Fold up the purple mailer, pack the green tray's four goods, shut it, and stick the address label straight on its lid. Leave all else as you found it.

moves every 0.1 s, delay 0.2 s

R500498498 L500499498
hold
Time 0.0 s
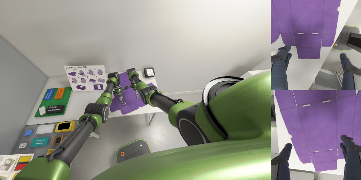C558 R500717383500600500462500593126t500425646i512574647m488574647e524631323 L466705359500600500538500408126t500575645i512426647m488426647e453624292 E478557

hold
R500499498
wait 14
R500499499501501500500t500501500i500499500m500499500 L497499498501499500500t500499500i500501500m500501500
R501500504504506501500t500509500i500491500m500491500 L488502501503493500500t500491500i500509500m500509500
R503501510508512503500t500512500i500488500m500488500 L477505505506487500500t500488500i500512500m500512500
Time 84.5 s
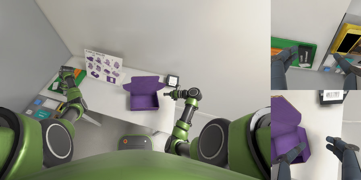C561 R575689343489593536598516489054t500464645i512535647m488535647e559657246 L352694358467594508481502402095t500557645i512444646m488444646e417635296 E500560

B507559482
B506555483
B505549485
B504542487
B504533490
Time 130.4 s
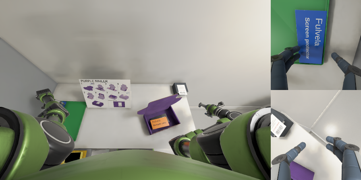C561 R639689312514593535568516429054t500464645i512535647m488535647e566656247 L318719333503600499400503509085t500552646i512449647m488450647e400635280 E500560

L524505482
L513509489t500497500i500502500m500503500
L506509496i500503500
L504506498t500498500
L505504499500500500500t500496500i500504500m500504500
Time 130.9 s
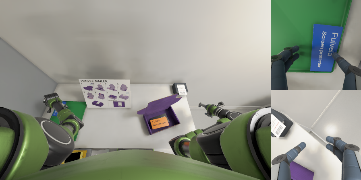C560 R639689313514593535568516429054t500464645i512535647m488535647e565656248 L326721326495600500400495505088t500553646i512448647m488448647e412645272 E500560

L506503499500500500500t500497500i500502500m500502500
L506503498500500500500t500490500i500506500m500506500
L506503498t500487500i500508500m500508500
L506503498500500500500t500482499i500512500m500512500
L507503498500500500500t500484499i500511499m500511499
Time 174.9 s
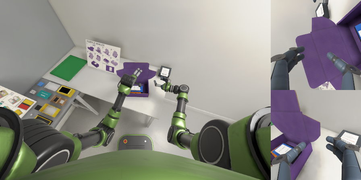C561 R555682380458534584589500545054t500464645i512535647m488535647e564655260 L506658382539533586467592479060t500539645i512462646m488462646e456654264 E500560

L493487520499484484500
L492488518499484483500
L492488517498484484500
L494491512498489488500
L496495506499494494500
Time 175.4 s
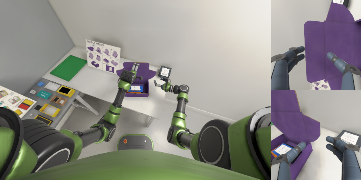C561 R555682380458534584589500545054t500464645i512535647m488535647e564655260 L504653390526528592493596473060t500539645i512462646m488462646e458652269 E500560

hold
hold
hold
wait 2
L501500515496500500500
R499499499 L502502528492500500500
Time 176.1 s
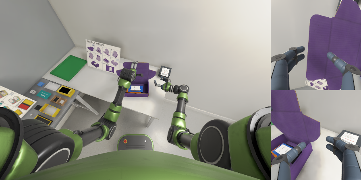C561 R555682380458534584589500545054t500464645i512535647m488535647e564655260 L503652392523527594499596472060t500539645i512462646m488462646e458652270 E500560

L502510529
L501518518497501500500
L499517504504501500500
L498510495509500500500
L498507491512500500500
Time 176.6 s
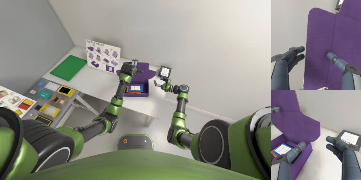C561 R555682380458534584589500545054t500464645i512535647m488535647e563655260 L503656400523533592499594466058t500537645i512462646m488462646e460649278 E500560

L498507491513500500500t500506501
R499500500 L498508492517500500500t500508501i500502501
L498510492520500500500t500512501i500501501m500498501
L498512490523500500500t500515501i500501501m500497501
L498516486523500500500t500517501i500501500
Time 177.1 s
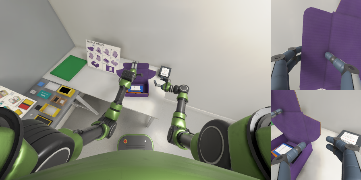C560 R555682380458534584589500545054t500464645i512535647m488535647e563655261 L503657399523515596500599485056t500533645i512459647m488461646e457653269 E500560

L498521478518500500500t500519501m500498500
L498524471t500516500i500505499
L498528466t500503499i500502499m500501499
L498533465t500483499i500511500m500512500
L498537472t500471496i500520500m500520499
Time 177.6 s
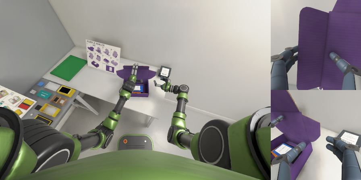C560 R555682380458534584589500545054t500464645i512535647m488535647e564655261 L503662392523490597500600510083t500550646i512449647m488452647e453656257 E500560

L498541480t500470495i500526500m500526499
L499539493t500478494i500525498m500524497
L499535502t500516503i500501500m500498501
L498529507i500497500m500495500
L496521510i500493500m500493500
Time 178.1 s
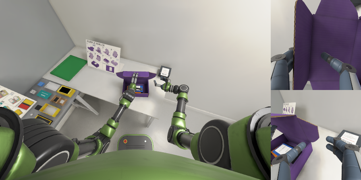C560 R555682380458534584589500545054t500464645i512535647m488535647e564655261 L503677383523489597500599511038t500520641i512465646m488464646e451656251 E500560

L497514508m500499500
L497509505m500503501
L497493498500500500500i500505500m500507501
L497477491501500499500t500496499i500501500m500501500
L497475481497500494500t500496499i500503500m500502500
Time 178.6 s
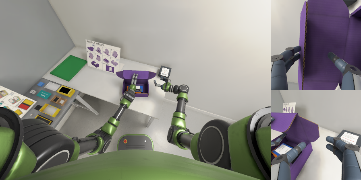C560 R555682380458534584589500545054t500464645i512535647m488535647e563655261 L502683387523489597500599511073t500541646i512453646m488450647e452656254 E500560

L497482474493500487500t500489498i500508500m500507500
L495491472489500483500t500482496i500516499m500514499
L493495474488500481500t500479495i500520499m500518499
L489497480487500481500i500515498
L485499485487501480500t500513503i500500501m500504500
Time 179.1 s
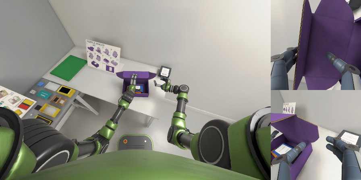C561 R555682380458534584589500545054t500464645i512535647m488535647e563655260 L501675378522495598516599501044t500524642i512465646m488461647e448657246 E500560

L480501490486501480500i500494501
L476501495487501480500t500517504
L473502499487500481500i500497500
L470503503487500481500
L469503505487500481500
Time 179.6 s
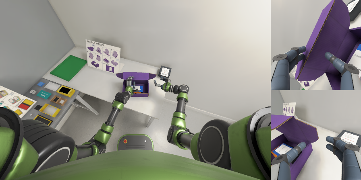C561 R555682380458534584589500545054t500464645i512535647m488535647e563655261 L494676374523507597540590484055t500536645i512465647m488462647e446657241 E500560

L467503507487500480500m500504500
L467503507486500480500
L467503507486500480500
L467504507486500480500m500504499
L467503507487500480500m500502499
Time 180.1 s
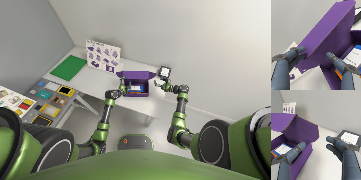C560 R555682380458534584589500545054t500464645i512535647m488535647e563655261 L482677376526519595563571469055t500536645i512464646m488463647e447657244 E500560

L467503507487500481500m500499500
L467502507487500481500
L468502506487500481500
L468502506487500481500
L468503506487500481500
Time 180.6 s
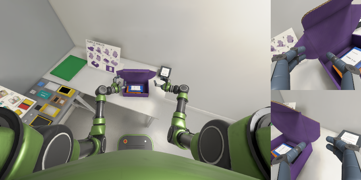C561 R555682380458534584589500545054t500464645i512535647m488535647e564655260 L468679379533528590579543457055t500537645i512464646m488465647e446656251 E500560

L469503506487500482500
L478502504491500487500
hold
hold
hold
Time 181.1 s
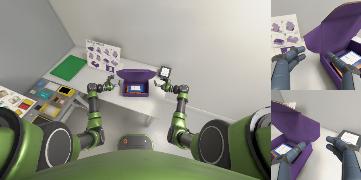C561 R555682380458534584589500545054t500464645i512535647m488535647e564655260 L457681381541534585586515452055t500537645i512464646m488465647e443655259 E500560

L500499499500500500500
hold
L494501500499500496500
L484505500497500489500
R499500509500497500500t500503500i500498500m500498500 L482506510496504486500t500498500i500502500m500502500
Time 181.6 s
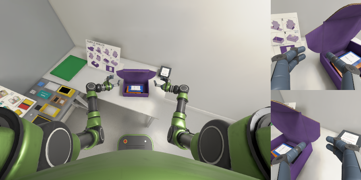C561 R555682380458534584589500545054t500464645i512535647m488535647e564655260 L457681381542534584587514452055t500537645i512464646m488465647e442655260 E500560

R496500527501492501500t500510499i500492499m500492499 L490504527497509489500t500490498i500508499m500508499
R490500541502487501500t500504500i500496500m500496500 L505500542499513495500t500496500i500503500m500503500
R482501547502484501500t500499500i500499500m500499500 L519499547500515499500t500488498i500510499m500510499
R473500540501485501500 L530498540500515500500t500504501i500498500m500497500
R466499528501487501500i500502500m500502500 L537497527500513500500
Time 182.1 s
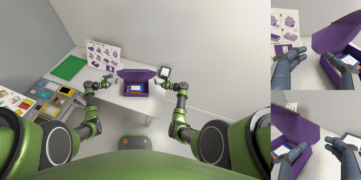C560 R553682389450532580585500553043t500470645i512531646m488530646e569651276 L454683391554531578582500443044t500531644i512469646m488469646e436649280 E500560

R464497517500491500500 L538497516500510500500i500496501
R468497510500494500500m500501500 L533497509500506500500i500498501
R476498505500499499500t500502500i500498500m500498500 L524498504500501501500t500496500i500502500m500503500
R486499500500506500500t500510499i500492499m500492499 L514499500500494501500t500488498i500508499m500509499
R493500496500511500500t500504500i500495500m500495500 L507499496500489500500t500495500i500505500m500504500
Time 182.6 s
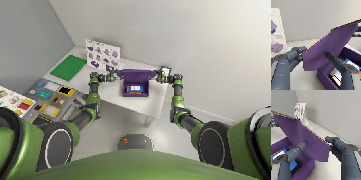C561 R538682399438531572576500565049t500466645i512532646m488532646e568645288 L469682401566531569572500431049t500534645i512467647m488467646e437642292 E500560

R496499492500515500500i500498500m500498500 L504499492500485500500t500498500
R497498491500518500500t500503500i500497500m500498500 L503498490500482500500t500498500i500502500m500501500
R496499490500520500500 L504499490500481500500t500495499i500505499m500504500
R495499491501521500500t500505499i500495499m500496499 L504499491500479500500t500494499i500506499m500505500
R495499492501521500500t500503499 L505499492501479500500t500495499i500506499m500506499
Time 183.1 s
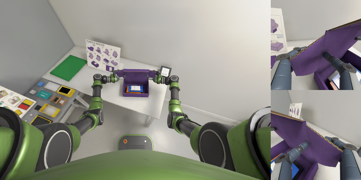C561 R537682398452532581586500551039t500472645i512529646m488527646e563651275 L470682399552532579583501445038t500527645i512472646m488472646e441649279 E500560

R495499492501521500500t500503499 L505499491501479500500t500496499i500506499m500506499
R496499491500521500500t500502500i500495500m500497500 L505499490501479500500t500494499i500507499m500507499
R496499488500519500500t500503500m500497500 L504499488500480500500t500494499i500508499m500507499
R496499486500516500500t500505499i500493499m500495499 L504499487500484500500t500494499i500507499m500507499
R495499486501512500500t500506499i500493499m500494499 L504499486500489500500t500494498i500507499m500508499
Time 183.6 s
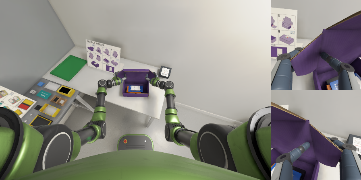C561 R536682395477532592597500524032t500476644i512526646m488524646e559655261 L471682397527531591596500472024t500519643i512478645m488477645e446654264 E500560

R494499486501508499500t500507498i500492499m500493499 L505499486501493500500t500493498i500507499m500508499
R492499488501505499500t500506498i500493499m500494499 L506499487501495500500t500493498i500507499m500508499
R491500490500504500500t500506498i500493499m500494499 L509500489501496500500t500494499i500507499m500508498
R489500492t500506499i500493499m500493499 L511500491500497500500t500494498i500507498m500510497
R487500494t500505499i500493499m500491498 L513500493t500494499i500508498m500511497
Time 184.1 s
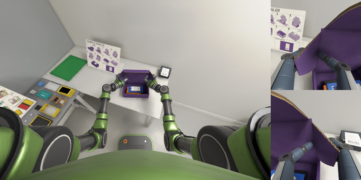C561 R534682390491531595600500510017t500485642i512518645m488519645e558656253 L473682392514531594599500485008t500509641i512486644m488483645e447656255 E500560

R487499497t500505499i500492498m500489497 L514499496t500495498i500509497m500512496
R489500498t500505499i500490497m500488497 Lt500495498i500510497m500512496
Rt500505499i500489497m500489497 Lt500495498i500512496m500511496
Rt500505499i500488497m500489497 L504500499t500493498i500513496
R497499499t500505498i500487496m500490497 Lt500492496i500514495m500511496
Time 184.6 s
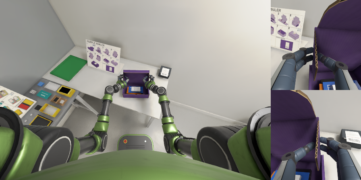C561 R530682389493531595600500508006t500492641i512516645m488514645e557656252 L476682390511531594599500488000t500504640i512487645m488488645e448656254 E500560

Rt500506498i500486496m500490497 Lt500491496i500515495m500512496
Rt500507497i500485495m500489496 Lt500490495i500516494m500513495
R500499499500500500500t500508497i500484495m500488496 L500499499500500500500i500517494m500514495
Rt500509496i500483494m500487495 Lt500490494i500517493
Rt500510495i500483493m500486494
